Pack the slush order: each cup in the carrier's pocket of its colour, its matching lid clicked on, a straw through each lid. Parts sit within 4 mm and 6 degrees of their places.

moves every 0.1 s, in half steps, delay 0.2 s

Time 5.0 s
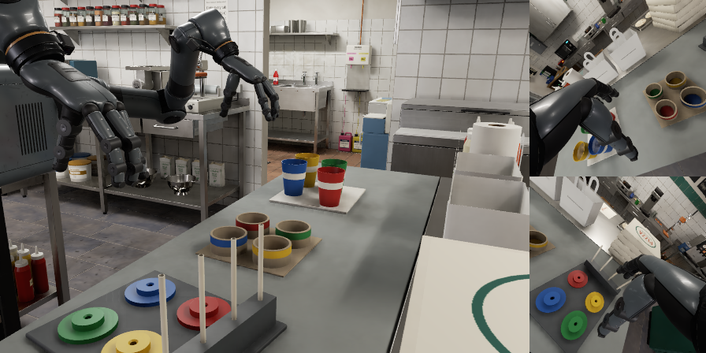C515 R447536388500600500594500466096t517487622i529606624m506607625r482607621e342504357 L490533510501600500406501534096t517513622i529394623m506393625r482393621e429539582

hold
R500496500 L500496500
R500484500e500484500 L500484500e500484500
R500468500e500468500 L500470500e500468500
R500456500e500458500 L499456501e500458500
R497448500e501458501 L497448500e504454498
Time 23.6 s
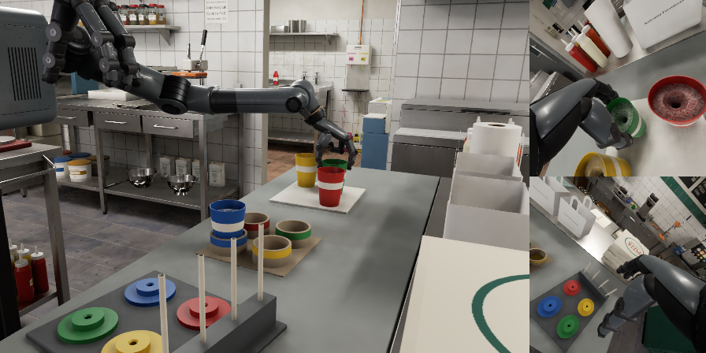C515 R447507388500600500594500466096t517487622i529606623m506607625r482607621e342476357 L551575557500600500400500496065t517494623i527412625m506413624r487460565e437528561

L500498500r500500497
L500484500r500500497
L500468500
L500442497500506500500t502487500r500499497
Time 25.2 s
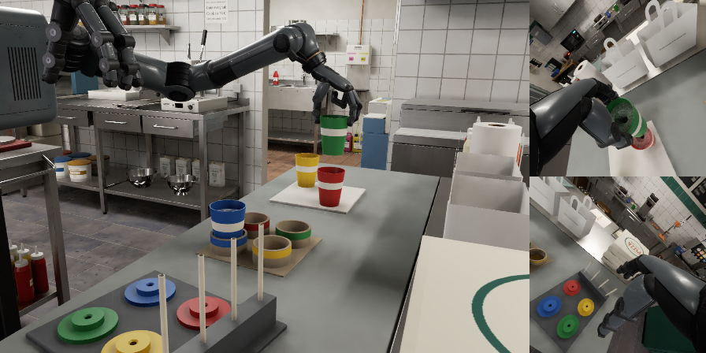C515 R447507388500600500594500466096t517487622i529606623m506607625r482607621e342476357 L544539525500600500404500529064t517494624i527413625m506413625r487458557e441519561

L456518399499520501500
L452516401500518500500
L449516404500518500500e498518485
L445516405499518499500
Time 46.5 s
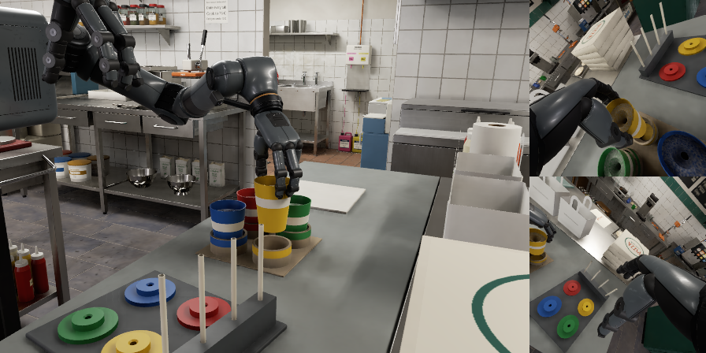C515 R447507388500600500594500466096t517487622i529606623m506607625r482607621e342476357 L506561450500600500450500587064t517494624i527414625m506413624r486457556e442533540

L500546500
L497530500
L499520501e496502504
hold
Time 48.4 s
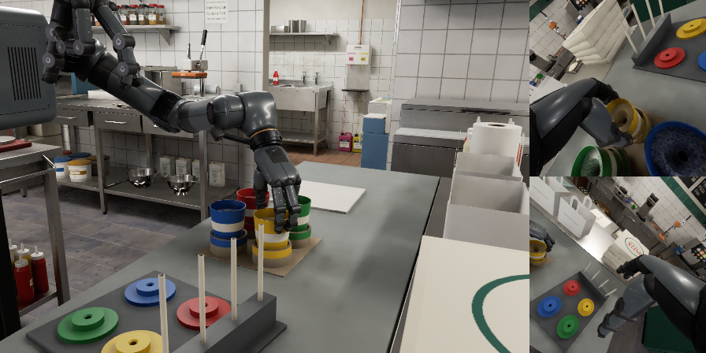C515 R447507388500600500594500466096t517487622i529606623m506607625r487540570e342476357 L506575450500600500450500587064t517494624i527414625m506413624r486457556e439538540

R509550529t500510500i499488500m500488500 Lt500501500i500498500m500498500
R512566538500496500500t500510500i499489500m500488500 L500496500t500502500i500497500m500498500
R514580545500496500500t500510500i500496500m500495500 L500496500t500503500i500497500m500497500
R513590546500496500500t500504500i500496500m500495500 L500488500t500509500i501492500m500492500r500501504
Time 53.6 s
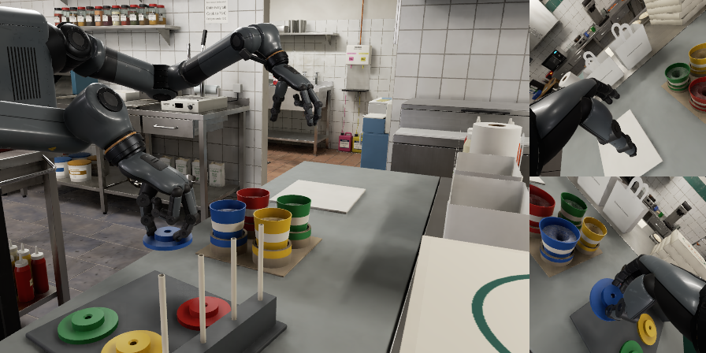C515 R463569426500600500599500485035t516515624i526569625m506565625r487541559e375511364 L519538529500600500414500550092t517508623i529399625m506399625r487460566e425522582

R557470589501490499500e574496561
R554472586499490499500t502515498r500501499e569492564
R550476579499490499500t502517498i499491498m500493497r500501499e559494563 L500498500
R544480568501492499500t502519497i499490498m500492497e546492554
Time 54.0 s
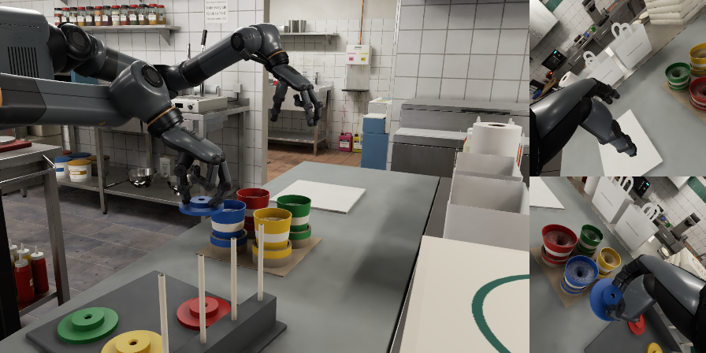C515 R475562445500600500600500492035t516515624i526569625m506565625r487542558e392509375 L519538529500600500413500550092t517508623i529399625m506399625r487460566e425522582

R531484549501494499500t503520497
R519490533t502517497m500493497
R509494514t502515498i499491498
Rt502514498i499492498m500494498
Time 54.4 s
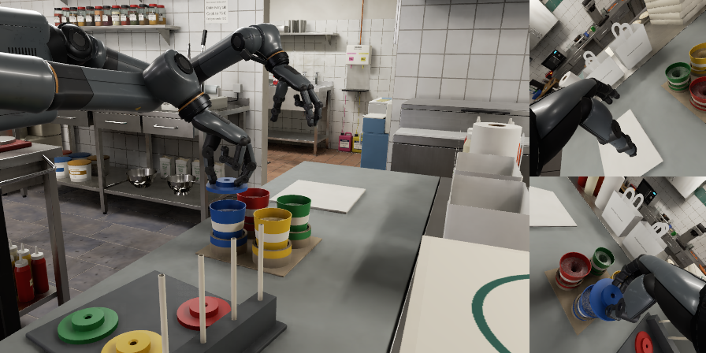C515 R484558460500600499600500499035t516516624i525569625m506565625r486543557e402508387 L519538529500600500413500550092t517508623i529399625m506399625r487460566e425522582

hold
hold
R496510499
R492520500
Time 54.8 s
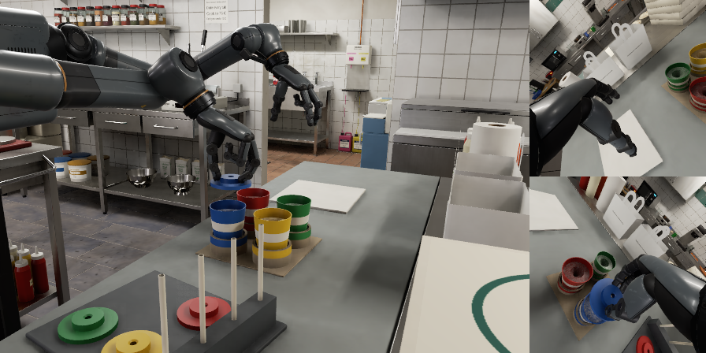C515 R485557461500600500600500499035t517515624i526569625m506565625r486543557e404507389 L519538529500600500413500550092t517508623i529399625m506399625r487460566e425522582

R490532499
R493538499
R496534499
R497528500
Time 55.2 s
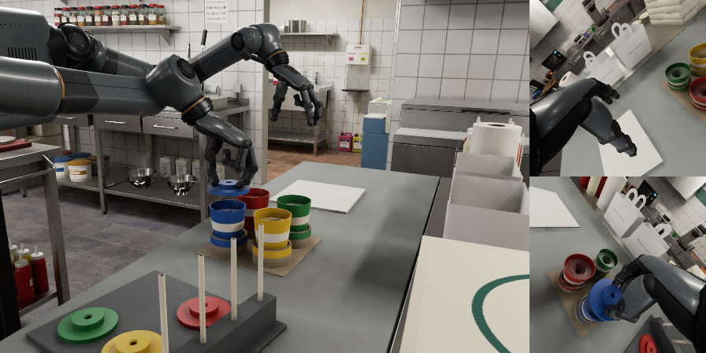C515 R484561461500600500600500499035t517515624i526569625m506565625r486543557e403510389 L519538529500600500413500550092t517508623i529399625m506399625r487460566e425522582

R500522500
R500520500
R500520500
R500522500
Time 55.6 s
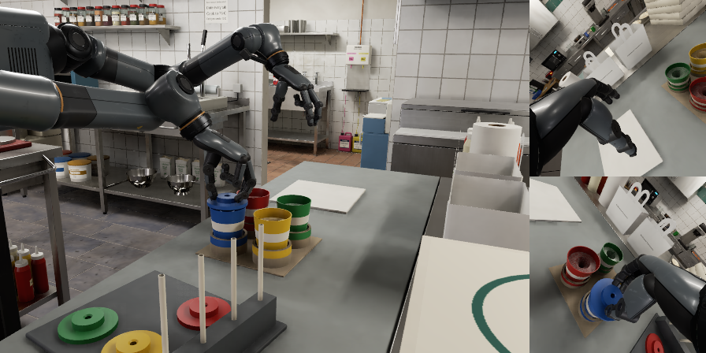C515 R484567461500600500600500499035t517515624i526569625m506565625r486543557e402513389 L519538529500600500414500550092t517508623i529399625m506399625r487460566e425522582

R497530500t502517498i499492498
R499536499t502519497i499491498m500493497
R499536499t502520497i499490498m500492497
hold
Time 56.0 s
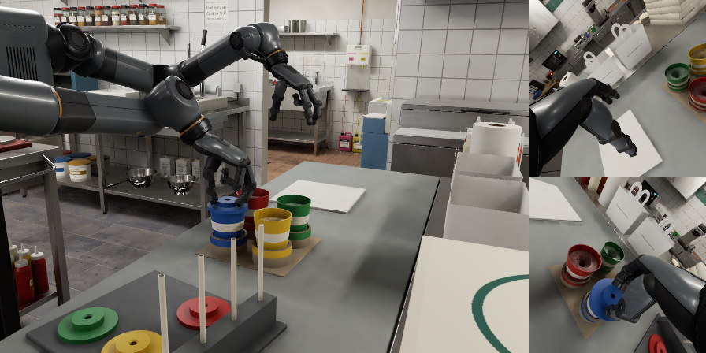C515 R484569461502600500600498499035t516515624i525569625m506565625r486543557e402515389 L518538529500600500414500550092t517508623i529399625m506399625r487460566e425522582

hold
R499518499t501510499i500495499m500496499e499498499
R499502499t501500500i500501500m500499500e500492497
R499498499t500499500m500501500e500494497
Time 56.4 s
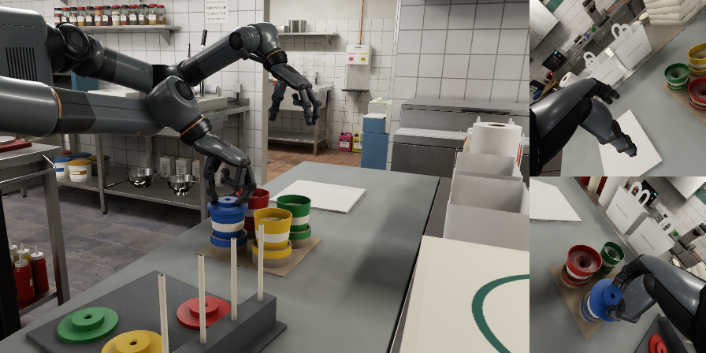C515 R484569461501600501600499499035t516515623i525568625m506564625r486543557e402515390 L518538529500600500414500550092t517508623i529399625m506399625r487460566e425522582

R499494499t500498500i500502500m500502500e500494497
R494484495t500498500i500503500m500502500
R492478488t500498500i500503500m500503500
R485486465500504500500t500494500i501510500m500512500r500499504
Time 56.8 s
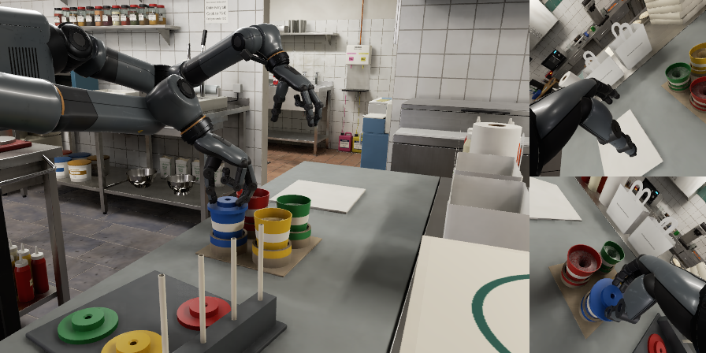C515 R484568461500600500600500499039t516513624i526571625m506567625r486543557e402513389 L519538529500600500413500550092t517508623i529399625m506399625r487460566e425522582

R478500443500510500500t501492500i501512500m500517500r500498506
R469510424500516500500t501496500r500498507
R462514413500520500500t501500500r500499505e450502445
R459518407500522500500t500503500r500500504e446494444
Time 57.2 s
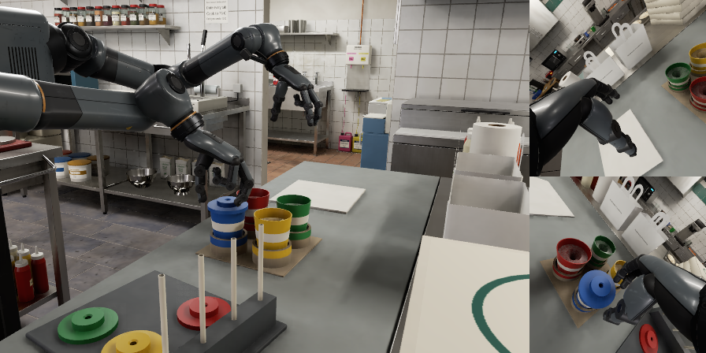C515 R480566452501600500600499494058t516506624i527581625m506580625r487541561e398512383 L519538529500600500413500550092t517508623i529399625m506399625r487460566e425521582

R458518409499520501500t500503500
R454518411500520503500
R451518411500520500500
R447518412500520500500
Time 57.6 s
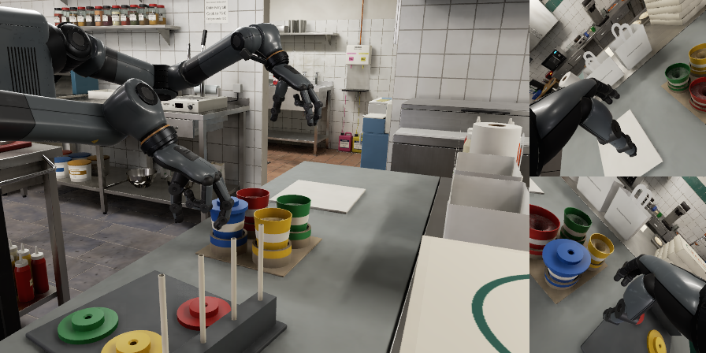C515 R472570435501600500598499480059t517508624i527584625m506584625r487540566e387512371 L519538529500600500414500550092t517508623i529399625m506399625r487460566e425522582

R443518417500522500500e434486463
R439518421499522501500e431482466
R436518424499520501500
R435518426499520501500
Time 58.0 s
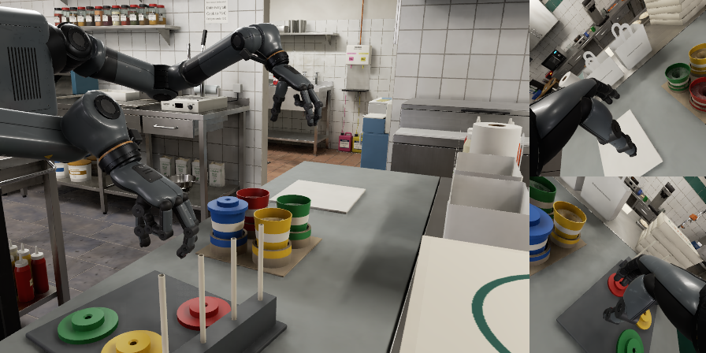C515 R460574414501600500593499463058t517509624i527584625m506584625r487541566e371511362 L519538529500600500414500550092t517508623i529399625m506399625r487460566e425522582

R434516427500520500500
R441514437500518500500
R450512445500514500500
R464510460500510503500
